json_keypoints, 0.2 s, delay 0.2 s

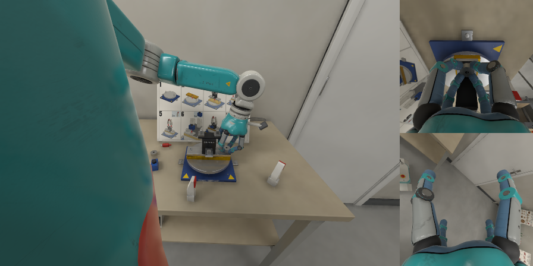R 329 -370 432, 57 50 -66, 73 -67 13, 126, tips 0 -73 123, 72 0 123, 0 72 123, -72 0 123. L 382 343 75, -15 10 -98, 22 -97 -13, 19, tips 0 18 122, 17 0 122, 0 -15 122, -15 0 122. Base. Head 60 33. Camera 120 77 370, 42 72 -54, 86 -51 0
{"right": {"points": [260.6, -429.2, 511.0, 275.1, -321.1, 422.5, 382.3, -418.4, 441.6], "thumb": [0.0, -72.6, 123.2], "index": [72.4, 0.0, 123.3], "middle": [0.0, 72.4, 123.3], "ring": [-72.4, 0.0, 123.3]}, "left": {"points": [400.8, 331.4, 193.1, 386.6, 324.1, 72.5, 378.1, 362.2, 77.6], "thumb": [0.0, 18.1, 122.3], "index": [17.2, 0.0, 121.9], "middle": [0.0, -14.7, 121.8], "ring": [-15.4, 0.0, 122.1]}, "base": [0.0, 0.0, 0.000], "head": [1.041, 0.574]}

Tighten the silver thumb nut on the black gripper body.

{"right": {"points": [261.1, -429.5, 510.7, 275.6, -321.3, 422.3, 382.8, -418.7, 441.4], "ring": [-72.3, 0.0, 123.3]}, "left": {"points": [397.3, 324.3, 193.6, 383.1, 329.3, 74.0, 382.6, 352.8, 77.4], "thumb": [0.0, -12.6, 100.4], "index": [-22.7, 0.0, 86.9], "middle": [1.0, 23.4, 87.1], "ring": [22.3, 0.0, 88.9]}, "base": [-0.1, 0.0, 0.000], "head": [1.038, 0.574]}
